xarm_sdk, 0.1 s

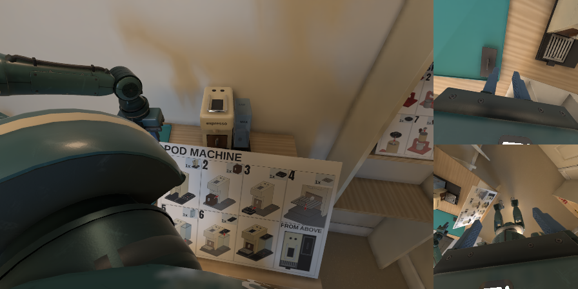R 411 -64 631, 0 0 -100, 0 -100 0, 110. L 227 553 183, 14 10 -99, 75 -66 3, 30. Base. Head 50 41. Camera 83 65 586, 48 58 -66, 77 -64 0
right.set_servo_cartesian([411.1, -63.9, 631.3, -179.9, 0.0, 0.0])
right.set_gripper_position(850)
left.set_servo_cartesian([227.3, 553.1, 182.6, 178.0, -9.6, 48.8])
left.set_gripper_position(230)
base.move(0.0, 0.0, 0.0)
head.move(50.4, 41.2)

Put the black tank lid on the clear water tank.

right.set_servo_cartesian([411.3, -63.8, 631.3, -179.9, -0.1, 0.0])
left.set_servo_cartesian([188.5, 559.1, 142.6, 179.0, -10.1, 49.6])
